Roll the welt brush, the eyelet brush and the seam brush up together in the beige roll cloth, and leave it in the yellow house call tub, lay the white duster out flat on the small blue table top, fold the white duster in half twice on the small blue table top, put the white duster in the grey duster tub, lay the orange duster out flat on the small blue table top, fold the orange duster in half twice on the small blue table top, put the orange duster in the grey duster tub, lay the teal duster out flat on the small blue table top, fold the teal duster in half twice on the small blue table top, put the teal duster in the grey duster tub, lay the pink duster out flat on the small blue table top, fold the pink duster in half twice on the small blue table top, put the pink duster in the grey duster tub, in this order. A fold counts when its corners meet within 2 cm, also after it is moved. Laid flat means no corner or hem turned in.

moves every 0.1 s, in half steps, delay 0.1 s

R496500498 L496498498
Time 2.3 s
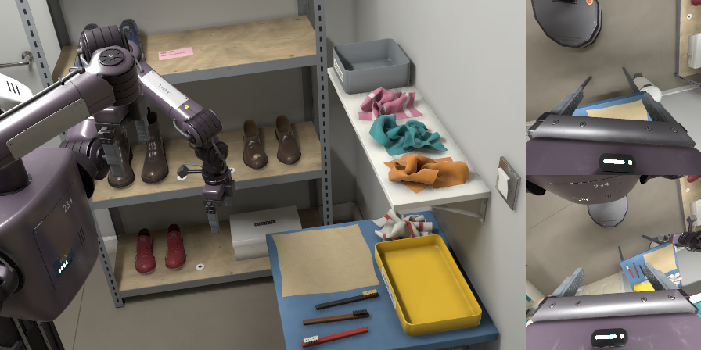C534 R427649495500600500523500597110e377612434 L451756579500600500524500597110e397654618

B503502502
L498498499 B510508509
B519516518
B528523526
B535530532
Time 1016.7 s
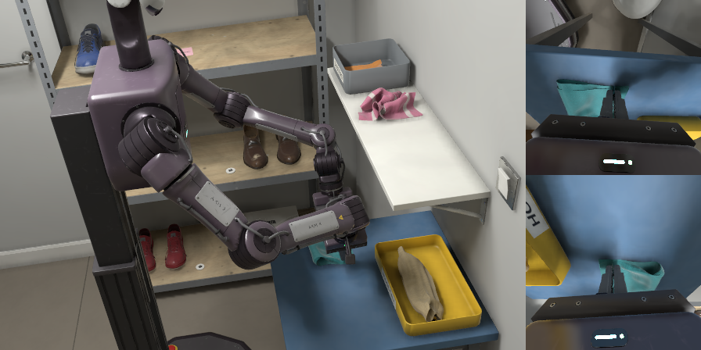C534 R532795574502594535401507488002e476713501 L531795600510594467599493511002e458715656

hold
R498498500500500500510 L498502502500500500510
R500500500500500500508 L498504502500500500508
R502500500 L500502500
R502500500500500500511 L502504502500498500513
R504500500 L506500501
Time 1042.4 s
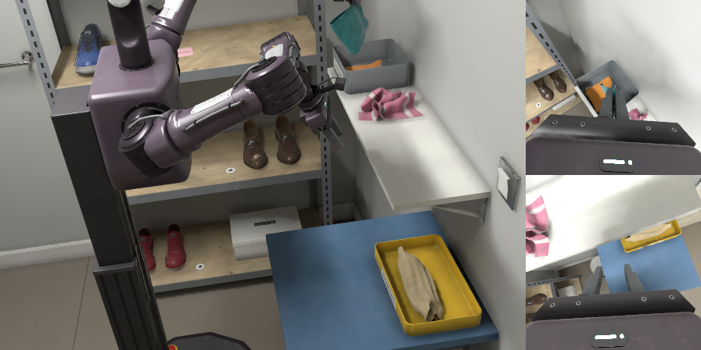C534 R532706587547588505489511401039e495626512 L555652682545574551581490443004e451603664

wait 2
L514500502
L534504506
L555508511500502500500
L569512514e568542472
L573516515e576556471
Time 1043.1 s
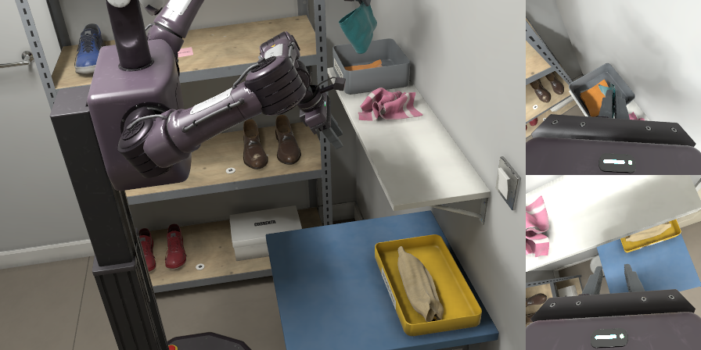C534 R532706587547588505489511401039e495626512 L566654685545574550581490442004e462608659

L565518514e572562468
L543520511500500498500e555554474
L523524507
L512528501
L506536499500500498500
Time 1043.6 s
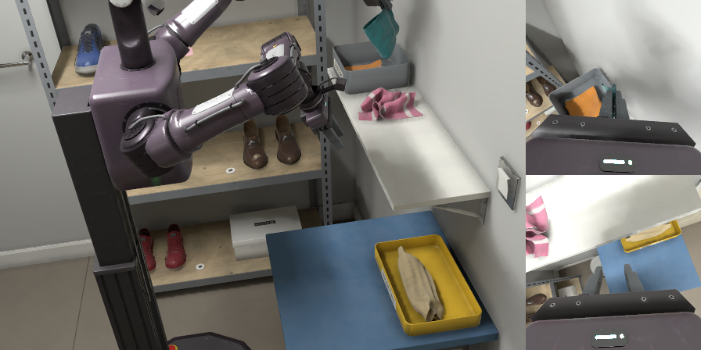C534 R532706587547588505490511401039e495626512 L579661688545574550581490443004e473619655

L504544500498498498500
L504548500498496498500
L502548500
L498542500498496498500e515530508
L489536505494492497500
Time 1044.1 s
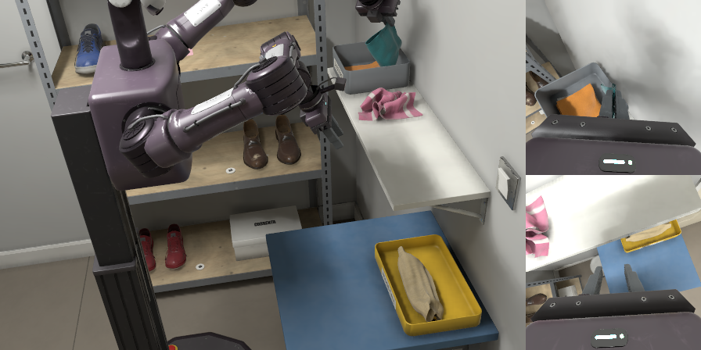C534 R532706587547588505489511401039e495626512 L581674689544574551583488445004e475624659

L480532512492488499500
L474530517488486501500
L469530521482484500500
L467530522480480498500
L467530522480480498500
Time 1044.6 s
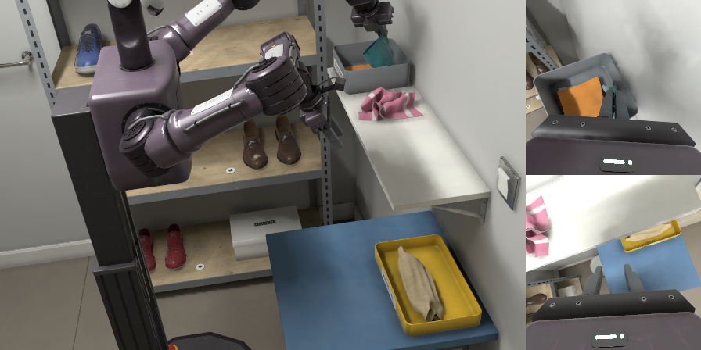C534 R532706587547588505490511401039e495626512 L575683694538580546590480461004e474628665

L467530522480482498500
L468528518480484496500
L470526515481486494500
L470524515481486494500
L470526515481486492500
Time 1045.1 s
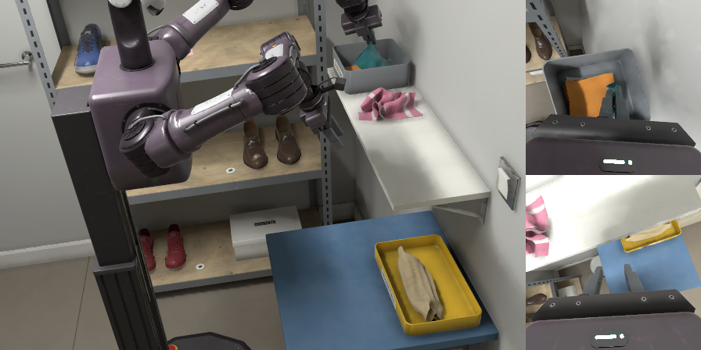C534 R532706587547588505489511401039e495626512 L567691700535586536593471479004e468631676

L473524511479486489500
L475522511481488488500
L477520511483490488500
L477522509483492488500
L479520508483494488500
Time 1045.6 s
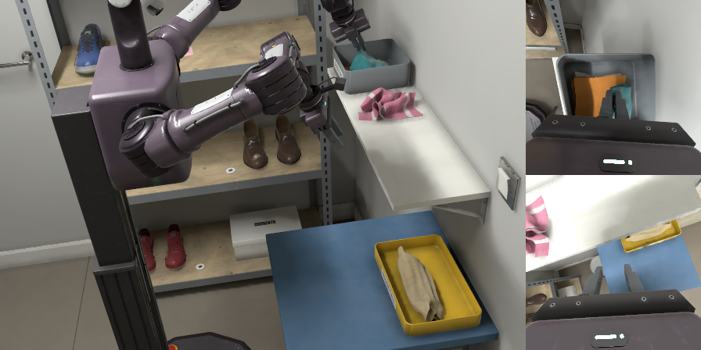C534 R532706587547588505489511401039e495626512 L561698704541588525591458495004e458636688

L479518510485496488500
L481518510487496488500
L485514506489496491500
L488508503493498493500
hold
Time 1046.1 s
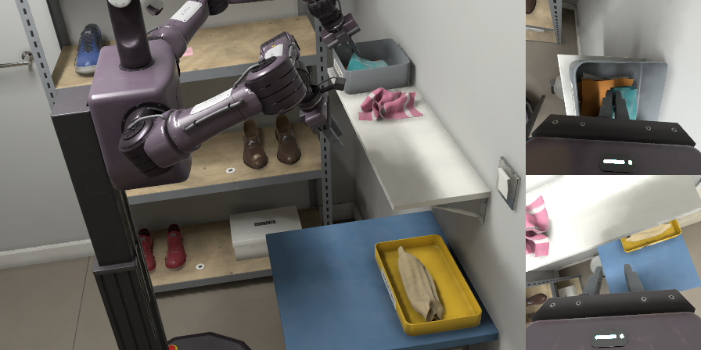C534 R532706587547588505490511401039e495626512 L557703707549586516587450503004e448641696

L496498498
hold
hold
hold
hold
L496496500
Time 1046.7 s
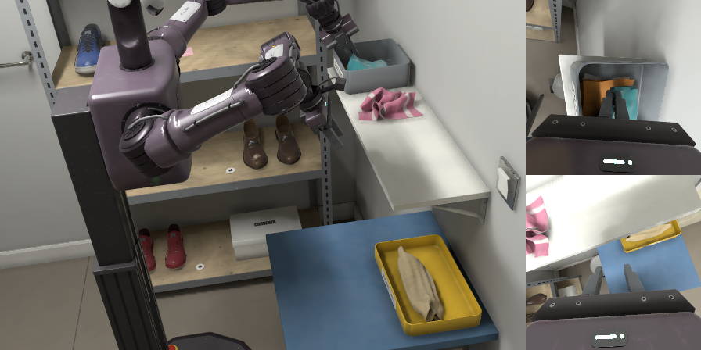C534 R532706587547588505489511401039e495627512 L557703707549586516587450503004e448642696

hold
hold
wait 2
L496498498500498500510
L496500498498498500505
L496500498498498500508
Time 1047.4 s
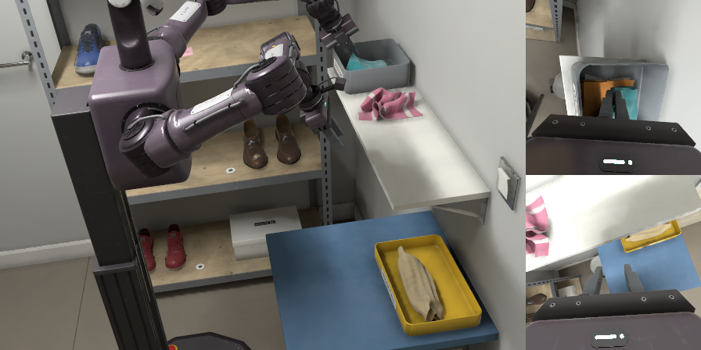C534 R532706587547588505489511401039e495626512 L556704707549586516587450504004e448642696

L496500498
L495500495500500502500
L493498495
L492494497500500502505
L488490499500500504500
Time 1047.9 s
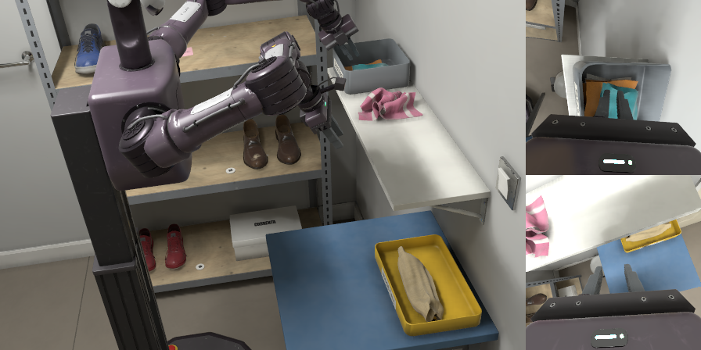C534 R532706587547588505489511401039e495626512 L556704707547587516587451505017e448641696

L484484498501500508503
L482478498501500508500
L484476498499500510500
L486470496498500514500
L489466493500500516500
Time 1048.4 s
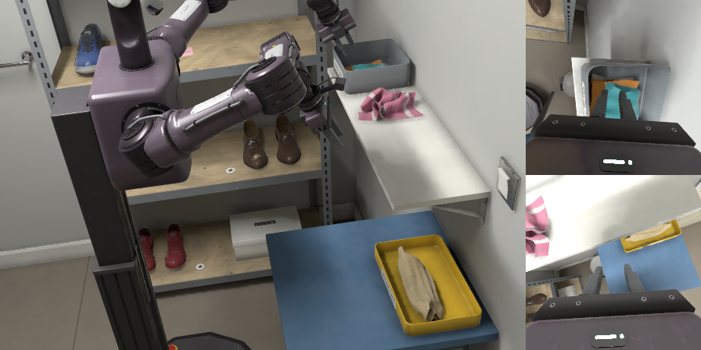C534 R532706587547588505489511401039e495626512 L552698707539591515591460505020e451638693

L491462491500500518500
L489460491500500520503e555466446
L491464491500500518500e551468444
L493472493501500512500e542480455
L493486495e525492475
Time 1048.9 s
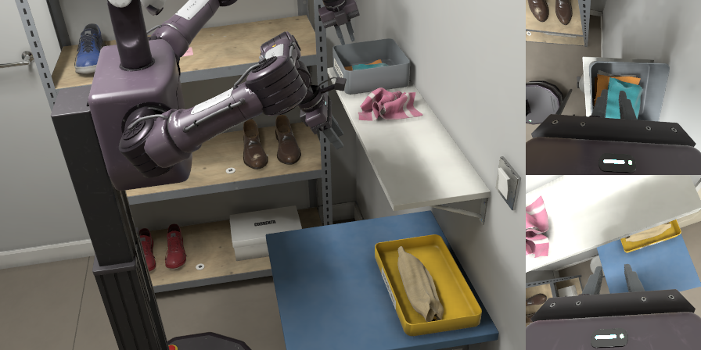C534 R532706586547588505489511401039e495626512 L551689706524596515597475505020e461630682

L494496497500500502503
hold
hold
L496498496
hold
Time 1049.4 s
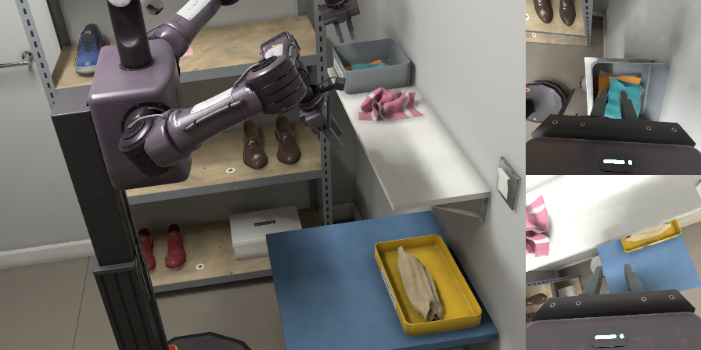C534 R532706587547588505489511401039e495626512 L550689706523596514597476505023e462629681

hold
hold
hold
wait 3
L495498495
hold
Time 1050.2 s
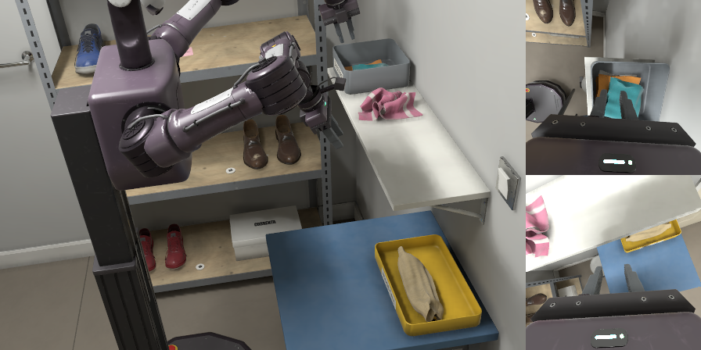C534 R532706587547588505489511401039e495626512 L550689706523596515597476505023e462629681

L496498496
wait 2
L502508498500500498493
L512520501500500498487
L520530502
L526538503502500498485
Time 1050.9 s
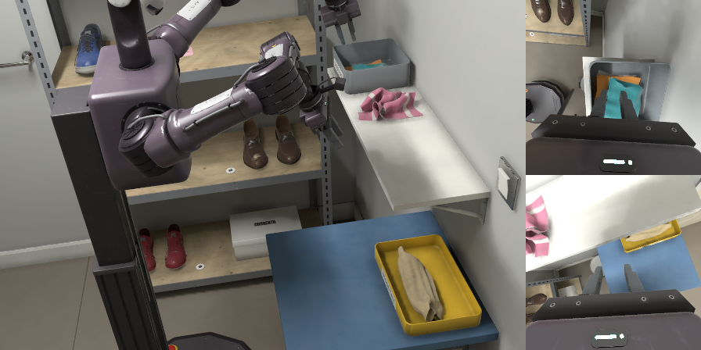C534 R532706587547588505489511401039e495626512 L553692706524596514597475505023e464632680

L526538503
L522534503
L518528502500500498500
L514526502500500498494
L510524499
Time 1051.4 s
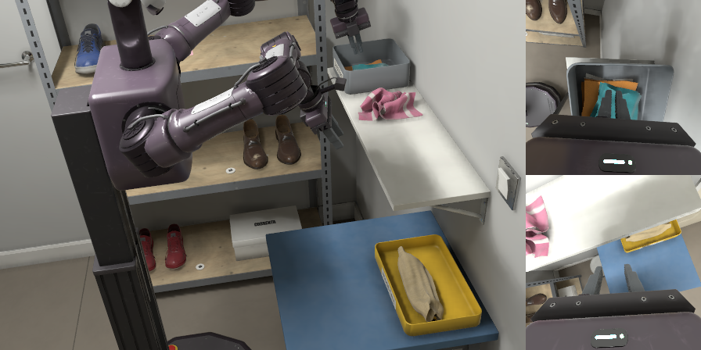C534 R532706587547588505489511401039e495626512 L560702708525596515596474505000e471638675

L508522499
L506516499
L502512498
hold
hold
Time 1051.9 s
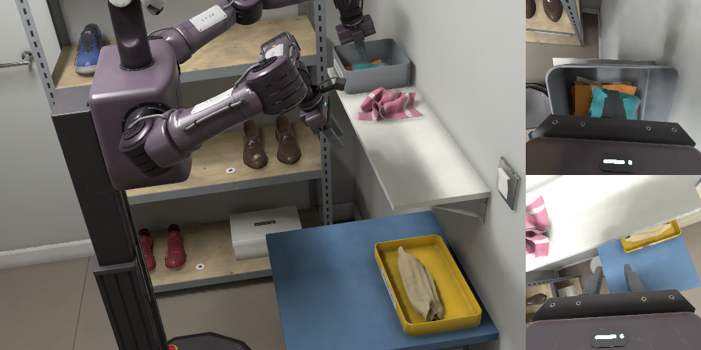C534 R532706587547588505489511401039e495626512 L563707709525596515596474505000e475642672

hold
L493498495
hold
L493502495
L493504495
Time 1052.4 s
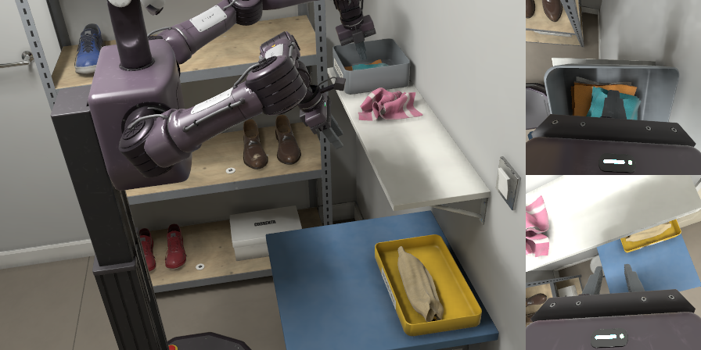C534 R532706587547588505490511401039e495626512 L563707709525596515596474505000e475642672

L493506495
L493510495
L491512495
L491514495
L493512495
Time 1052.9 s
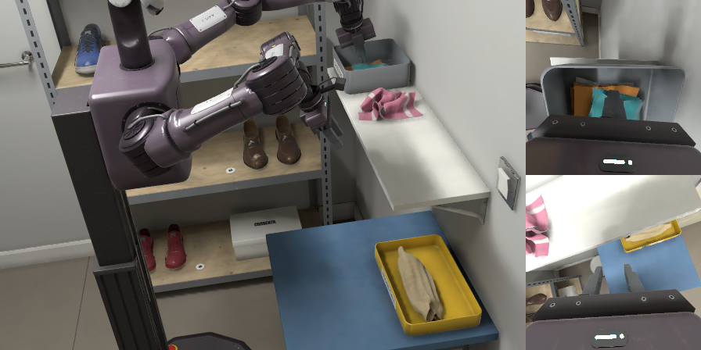C534 R532706587547588505489511401039e495626512 L563710709525596515596474505000e474642674

L493512495
L492508497
L492504497
L495502495
hold
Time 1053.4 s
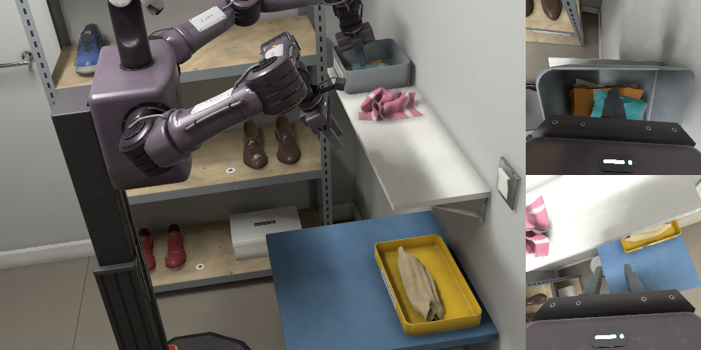C534 R532706587547588505489511401039e495626512 L563713709525596515596474505000e474643675

hold
hold
L493498495
hold
hold
hold
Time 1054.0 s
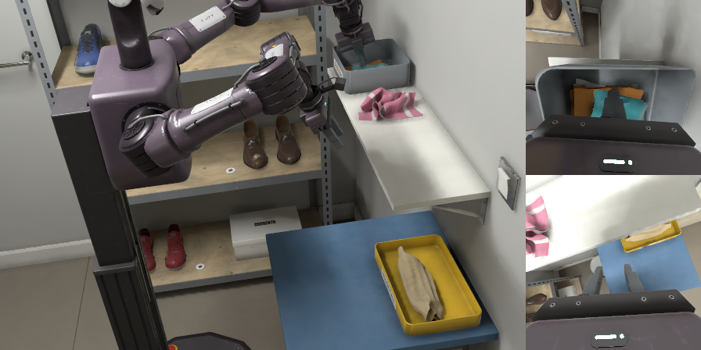C534 R532706587547588505489511401039e495626512 L563713709525596515596474505000e473643675

hold
hold
L493498495
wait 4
L495500495
L493500495500500502500
L492500497
L492500497
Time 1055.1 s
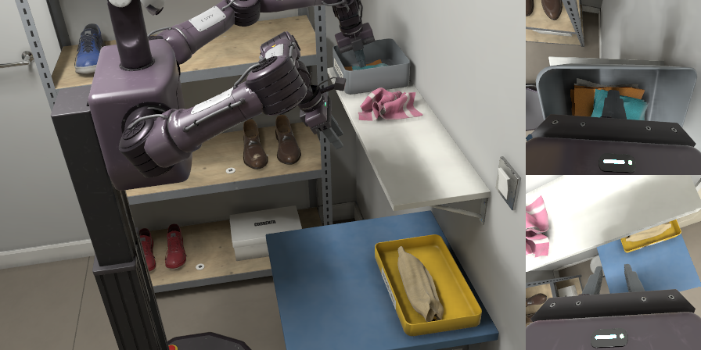C534 R532706587547588505489511401039e495626512 L562713709524596515597475505000e474644674

L490500499
L490498499500500502500
L488498499500500504500
hold
L490500497502500502500
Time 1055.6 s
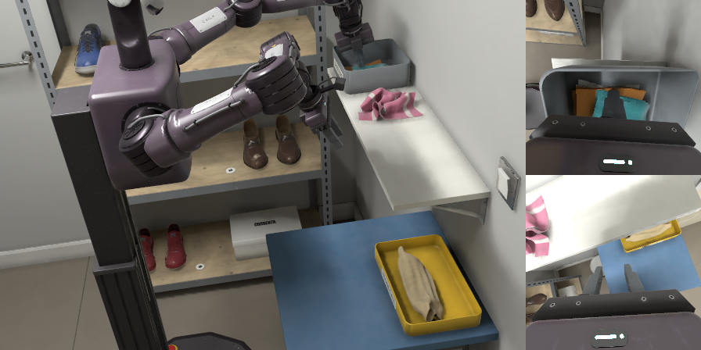C534 R532706587547588505489511401039e495626512 L562713709523596515597476505000e475644673

hold
L490498497500500502500
hold
hold
hold
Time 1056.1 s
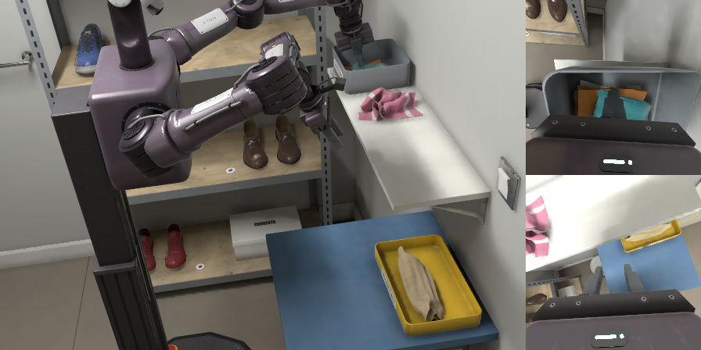C534 R532706587547588505489511401039e495626512 L561713709521597515597478505000e476644672

hold
hold
L491500495
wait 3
L492498497
L492496497
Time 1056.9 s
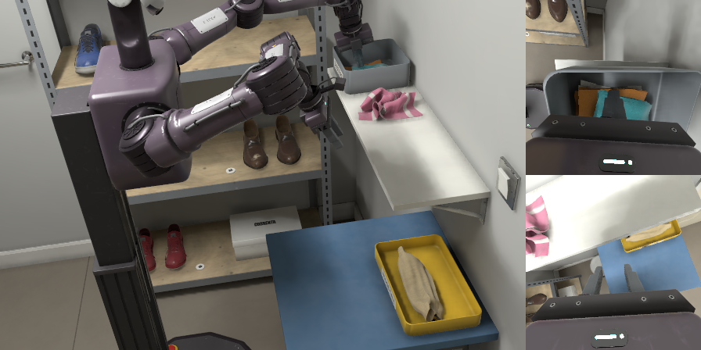C534 R532706587547588505489511401039e495626512 L561713709521597515597478505000e476644672

L493492495
L493488495
L491486495
L491486493
L491484493
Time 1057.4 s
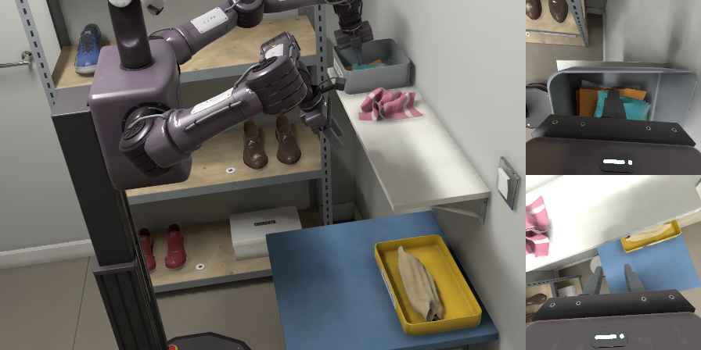C534 R532706587547588505489511401039e495626512 L561711709521597515597478505000e475643672

L489482495502500498500
L487476494
L483472492502500500500
L479468489504502500500
L477464489504504500500
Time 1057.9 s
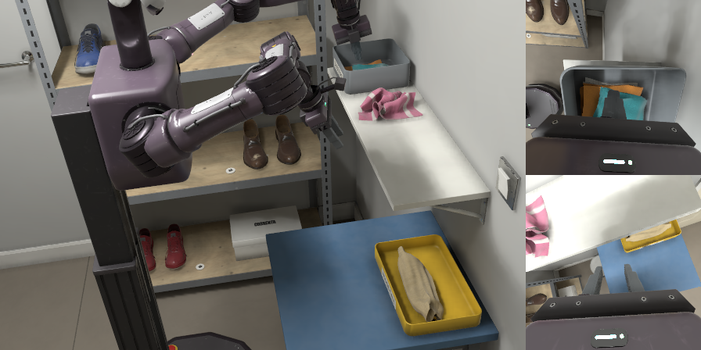C534 R532706587547588505489511401039e495626512 L559705709522596516597477504000e471638676

L477464489
L479466489502502500500
L481466492
L481466492
L479466489
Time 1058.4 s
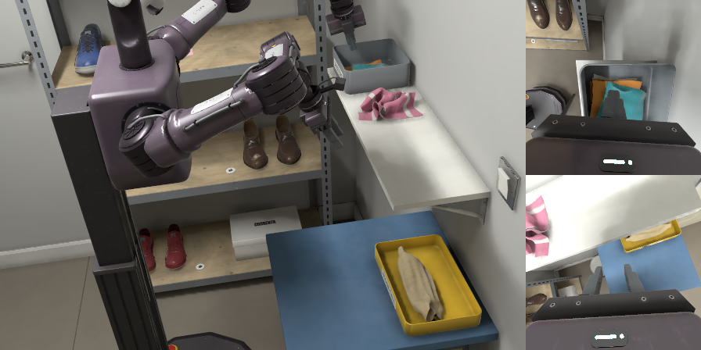C534 R532706587547588505489511401039e495626512 L554695707522596518597477501000e466633679

L479468491
L483474494
L489482493
L493490493
hold
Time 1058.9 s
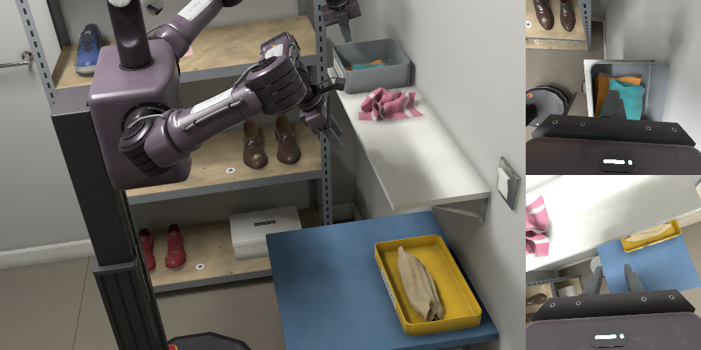C534 R532706587547588505489511401039e495626512 L551689706522596518597477501000e463630680

hold
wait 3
L496498498
L498498498
hold
hold
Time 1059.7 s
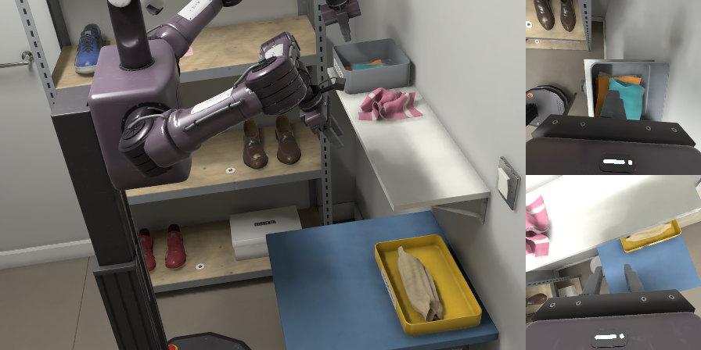C534 R532706587547588505490511401039e495626512 L551689706522596518597478501000e463630680

hold
R497500494504500502500 L497496492500504500510e507496489
R495502491508504503497e498498486 L498494484502512500508
R491502487513508508500e493492477 L501494472502520500500
R490504483517510510500e490492465 L502494464502528498500
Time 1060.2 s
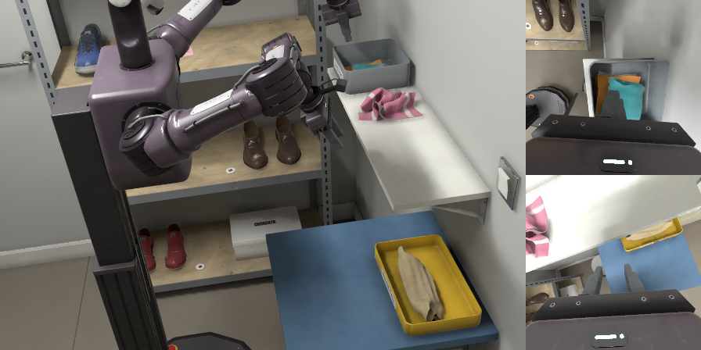C534 R532707586545589508487515402039e494625508 L551689704523596517597478495000e463629680

R488506482521510513500e493506455 L503494460502534498500
R488506482521512513500 L503492458502534500504
R488506480520512514500 L505492456502534500500
R488508480522512515500 L507494457504536500505
R488508478522512515500 L505496456504536500500
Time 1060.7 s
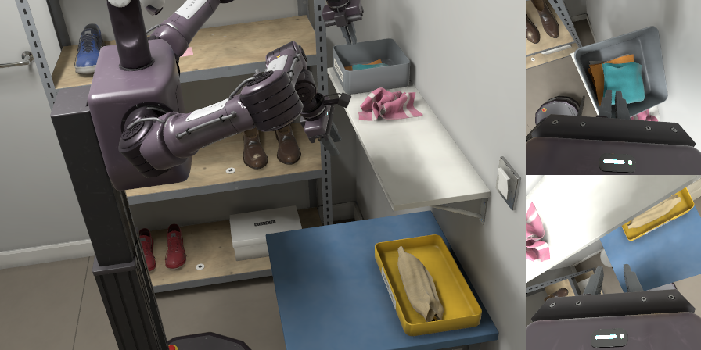C534 R529709581535591520474531408036e492630494 L554687693528595511591478464006e461627681

R486506478522512515500 L505494456502534498507
R486506480522514515500 L505494456502534498500
R484508478522514517500 L505496456504534498500
R487510476524514519500 L505498456504534498500
R487514476524514519500 L507498457504532498504
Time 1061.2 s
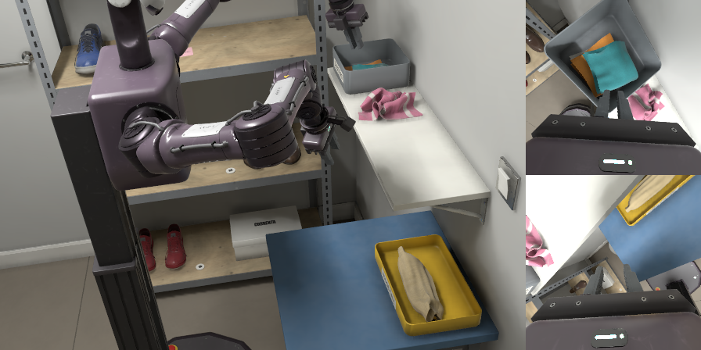C534 R526711576525590536457544421036e487639478 L556686682531595505574479436013e460626681

R487514474524514519500 L509498457504530498500
R485516474524514521500 L509500461504528496500
R485518474524516521500 L511502461502526496500
R485520474524516521497 L510504463503524494504
R483522474522516521500 L510504465505524495500
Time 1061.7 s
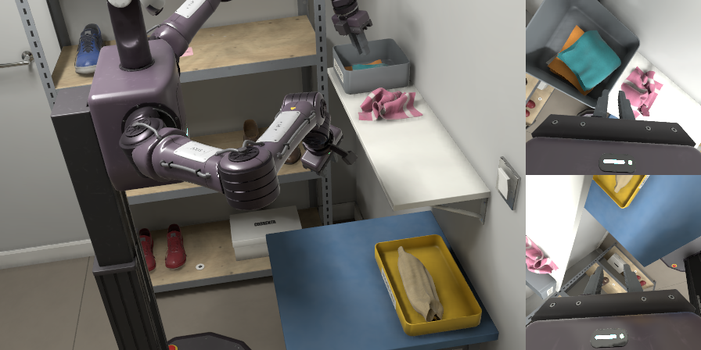C534 R523716569515583553437550440036e477650464 L560687671534594499553480417021e462626680

R483522474521516523500 L512504465505524495500e512496485
R485522474523514523500 L514504463503524494500
R485524472523512523500 L514504465503524492504
R483528472523512523500 L514506463505526493500
R483528472523512525500 L516506464505528493500
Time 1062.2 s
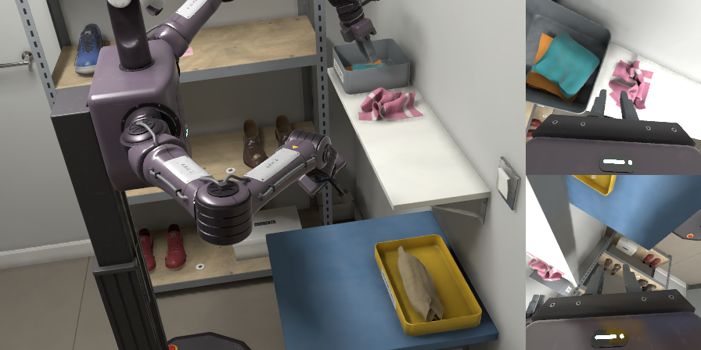C534 R519723562506572569420545460033e466658455 L564688661539592494530482407025e463626678

R483528472521508525500 L518506464505528493500
R483530472521506523500 L518506466505528493503
R483530474519504522500 L518508466505530495500
R481530476519500522500 L518510466507532495500
R481530476518498522500 L522512468507532493500
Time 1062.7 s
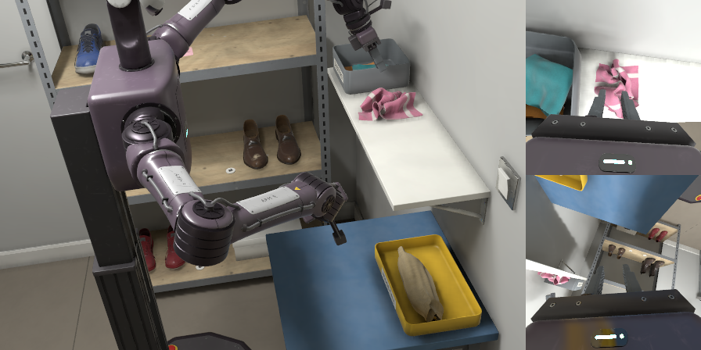C534 R515731554496557582409531474033e460663452 L570691651542590488502486401028e467627674

R481532476518496522497 L524514471505534493500
R480532480518494522500e521512511 L525518473505534495500
R480532480518494522500e523514513 L527520473507534495503
R482530480516496522500e523516513 L527520473507534495500
R480532480516496522500 L525520473507534493500
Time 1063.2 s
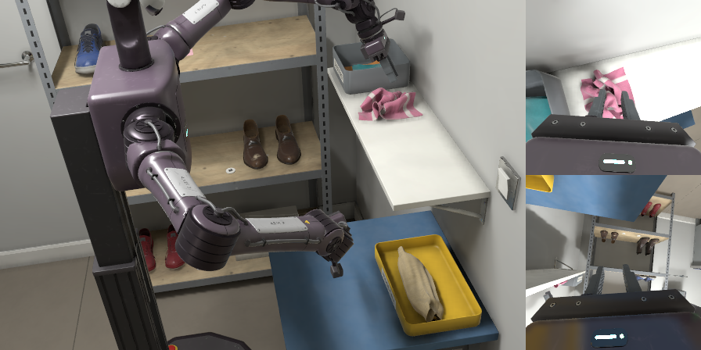C534 R510741547482540590405515474030e463666453 L578696643541589480469493405028e474630667

R482530480516494522500 L525520475507532493500
R482530482516494522500 L525520477505530495500
R488522486512496516500 L518516484504524496500
R491514493507498511500 L511510489504516496500
R492506497 L502504496500508498500
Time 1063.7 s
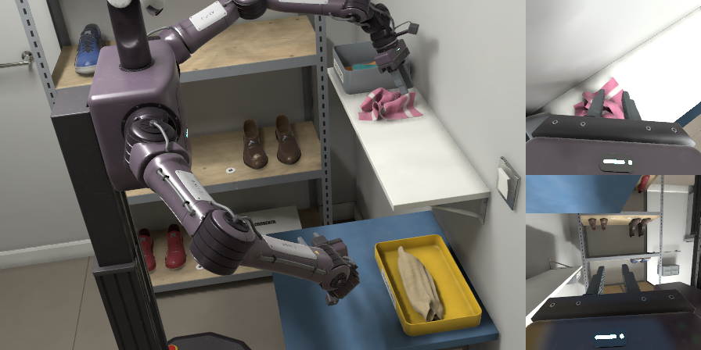C534 R507748542472523593404501471030e467672457 L585701636539589474444500417031e480634659

hold
hold
hold
hold
hold
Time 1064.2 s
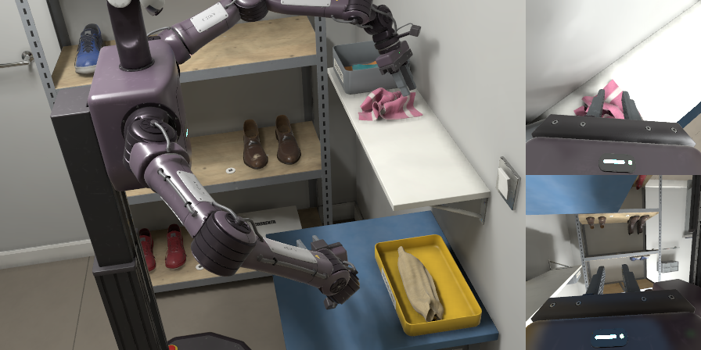C534 R506749542471523593404500471030e467672457 L586702636538588473443500418031e480634659

R500498502 L496500502
R499498506 L497500506
hold
L496500504
hold
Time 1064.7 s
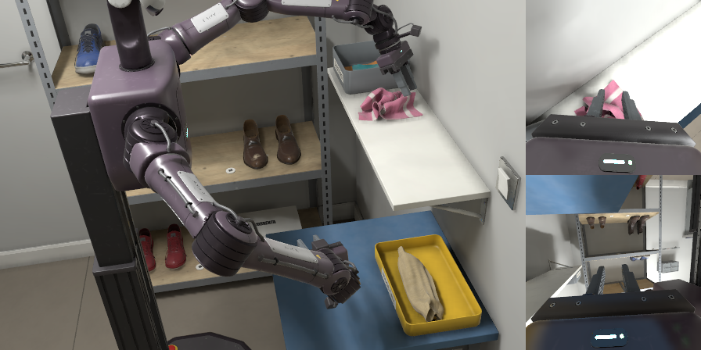C534 R506749542471523593404500471030e467673457 L586702636538588473443500418031e480634658

R498500500
L496500502
L498506500500498498500
L500514498498496496503
L503522494496496496500
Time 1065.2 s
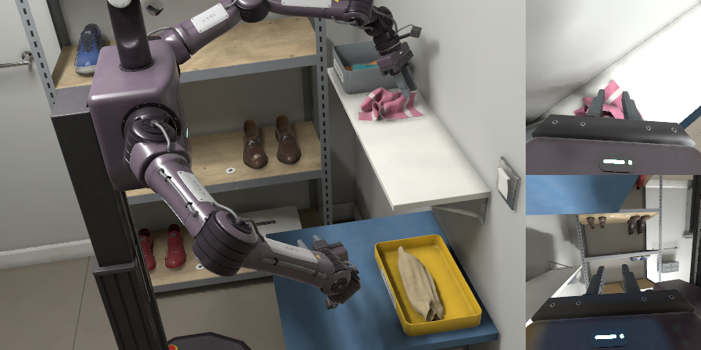C534 R506749542471523593404500471030e467673457 L587704636540588473444500417031e480635659

L505528493496496496500
L505528495498496496500
R498498502 L504524496498498496500
L502520498
L500520500
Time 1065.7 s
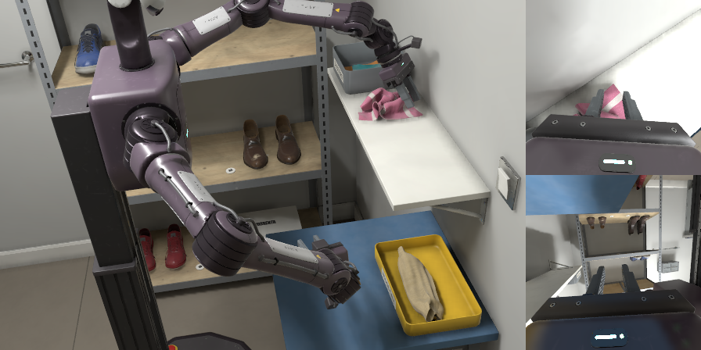C534 R506749542471523593404500471030e468673457 L589711634543586473446501416034e481640660

L498518500
L498516502
L498514502
L500512502
L498508502
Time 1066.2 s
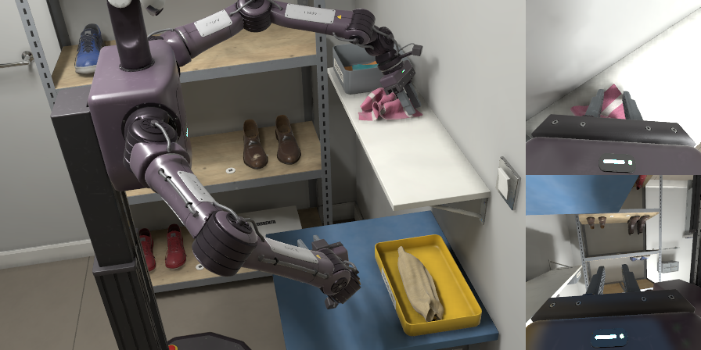C534 R506749542471523593404500471030e467673457 L590716634543586473446501416034e482643659

L496504502
L496502502
hold
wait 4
L494496503
hold
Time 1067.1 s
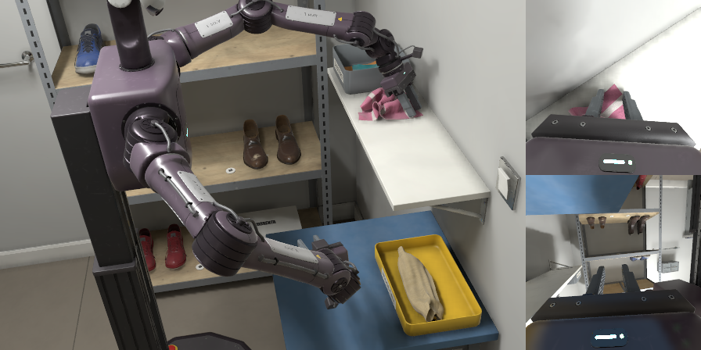C534 R506749542471523593404500471030e467673457 L590717634543586473446501416034e482643660

hold
hold
L498500502
L500504500
L500508498
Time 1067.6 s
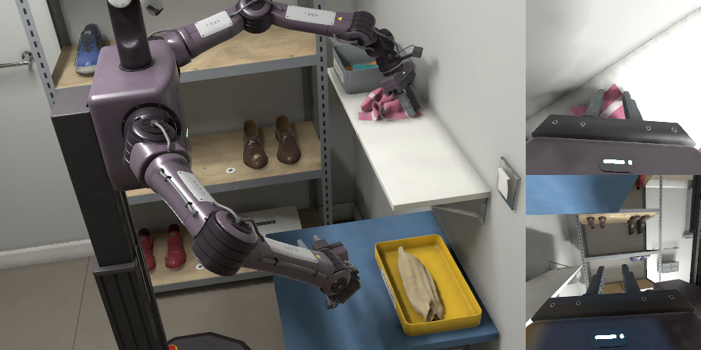C534 R506749542471523593404500471030e467673457 L590717634544586473446501416034e482643659

L498508498
L498510498
hold
L496510500500500502496
hold
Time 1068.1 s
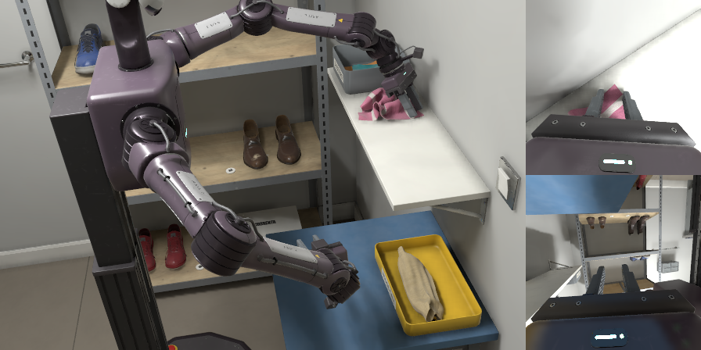C534 R506749542471523593404500471030e468673457 L591717633544586472446500416034e483644658

L496512500
hold
L496510502
hold
L496510502500500500497
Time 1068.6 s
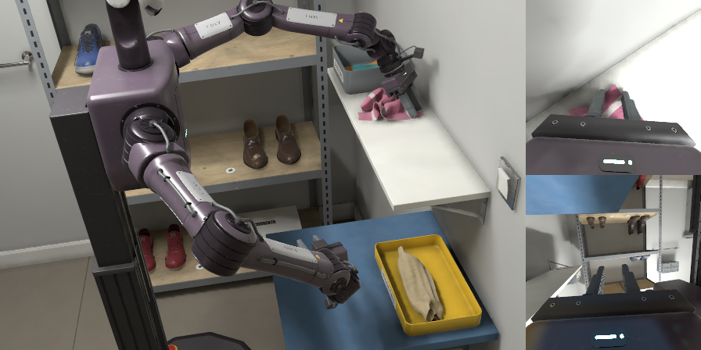C534 R506749542471523593404500471030e468673457 L591717633544586472446500416030e483644658

hold
L496510502500498502497
hold
L496510502502500500495
hold
